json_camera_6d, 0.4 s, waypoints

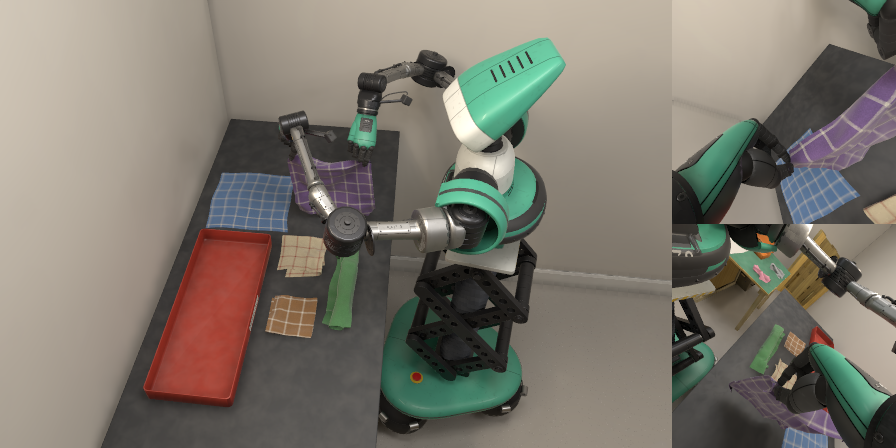R 82 -181 1680, -10 65 75, -13 74 -66, 0, tips 15 40 124, 16 56 124, 6 45 65, -10 42 58, -22 42 52. L -126 -201 1695, -24 65 72, -12 72 -69, 0, tips 15 -39 124, 17 -54 125, 6 -44 65, -10 -42 58, -21 -41 53. Base. Camera 2229, 0 -68 -74
{"right": {"position": [0.082, -0.181, 1.680], "rotation": [0.987, 0.157, -0.010, -0.125, 0.743, -0.658], "gripper": 0.000, "thumb": [0.015, 0.040, 0.124], "index": [0.016, 0.056, 0.124], "middle": [0.006, 0.045, 0.065], "ring": [-0.010, 0.042, 0.058], "little": [-0.022, 0.042, 0.052]}, "left": {"position": [-0.126, -0.201, 1.695], "rotation": [0.964, 0.252, 0.089, -0.124, 0.717, -0.686], "gripper": 0.000, "thumb": [0.015, -0.039, 0.124], "index": [0.017, -0.054, 0.125], "middle": [0.006, -0.044, 0.065], "ring": [-0.010, -0.042, 0.058], "little": [-0.021, -0.041, 0.053]}, "base": [0.000, 0.000, 0.000]}

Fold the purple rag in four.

{"right": {"position": [0.082, -0.181, 1.680], "rotation": [0.987, 0.158, -0.010, -0.125, 0.743, -0.658], "gripper": 0.000, "thumb": [0.016, 0.044, 0.122], "index": [0.017, 0.051, 0.123], "middle": [0.006, 0.045, 0.065], "ring": [-0.010, 0.043, 0.058], "little": [-0.021, 0.041, 0.052]}, "left": {"position": [-0.126, -0.201, 1.695], "rotation": [0.964, 0.252, 0.088, -0.125, 0.716, -0.687], "gripper": 0.000, "thumb": [0.016, -0.046, 0.122], "index": [0.017, -0.048, 0.123], "middle": [0.006, -0.044, 0.065], "ring": [-0.010, -0.042, 0.057], "little": [-0.021, -0.041, 0.053]}, "base": [0.000, 0.000, 0.000]}
